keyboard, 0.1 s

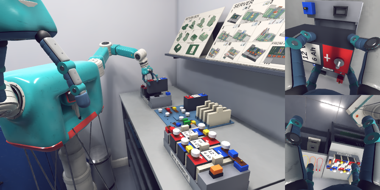R -149 65 209, -1 100 0, 27 0 96, 126, tips 0 -73 123, 72 0 123, 0 72 123, -72 0 123. L 46 301 1164, 31 94 10, -42 23 -88, 64, tips 0 44 122, 47 0 123, 0 -34 123, -36 0 122. Base. Camera 1341, -2 32 95, 100 7 0

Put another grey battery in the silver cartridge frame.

L> f12 w1 x15
